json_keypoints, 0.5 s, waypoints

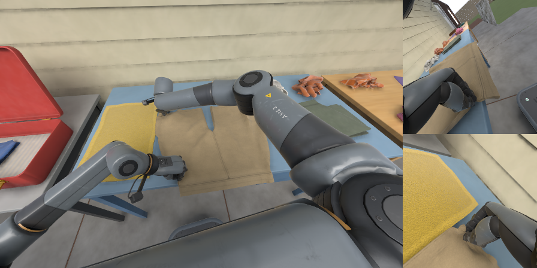R 712 48 839, -5 -1 -100, 97 23 -5, 0, tips 17 38 124, 24 52 125, 6 51 126, -13 48 121. L 328 19 839, 1 -7 -100, -13 99 -7, 0, tips 14 -41 124, 23 -45 123, 6 -50 125, -13 -48 121. Base. Head -14 52. Camera 122 -18 1346, 60 -15 -78, -25 -97 0
{"right": {"points": [718.1, 49.7, 958.6, 702.1, 45.8, 839.3, 721.5, 50.4, 838.2], "thumb": [17.2, 38.1, 124.2], "index": [23.9, 52.3, 125.2], "middle": [5.6, 51.3, 126.3], "ring": [-12.6, 47.8, 121.2]}, "left": {"points": [327.3, 26.7, 958.9, 326.9, 28.5, 838.5, 329.6, 8.7, 839.9], "thumb": [13.8, -40.9, 123.7], "index": [23.3, -44.9, 123.0], "middle": [5.6, -49.7, 124.8], "ring": [-12.6, -47.9, 121.0]}, "base": [0.0, 0.0, 0.000], "head": [-0.250, 0.901]}

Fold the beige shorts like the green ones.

{"right": {"points": [712.7, 25.6, 984.6, 698.2, 21.5, 865.2, 717.4, 27.2, 864.3], "thumb": [21.1, 68.8, 110.5], "index": [22.9, 34.9, 117.2], "middle": [5.6, 38.9, 119.9], "ring": [-13.2, 47.6, 121.2]}, "left": {"points": [326.8, 9.9, 982.8, 326.6, 10.1, 862.4, 328.8, -9.7, 864.0], "thumb": [21.2, -71.4, 109.0], "index": [21.8, -31.8, 116.5], "middle": [5.6, -40.7, 120.5], "ring": [-12.2, -48.3, 121.3]}, "base": [0.4, 0.0, 0.000], "head": [-0.253, 0.901]}
